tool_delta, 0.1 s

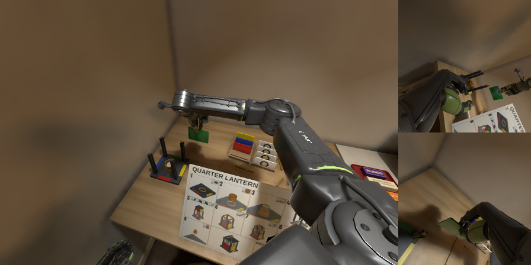R -7 446 523, 13 99 -5, 34 0 94, 0, tips 15 40 124, 24 54 126, 6 54 125, -10 43 56, -22 42 51. L -203 529 95, 62 -8 78, 75 -26 -61, 26, tips 15 -27 124, 21 -67 125, 4 -67 126, -12 -68 122, -27 -70 109. Base. Camera 680, 0 67 75, 100 0 0

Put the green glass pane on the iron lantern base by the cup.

R540483471499500498500t501514495i498493497m499494497r500499500l500500500 L500500500500500500499t500500500i500500500m500500500r500501500l500500500 B500500500
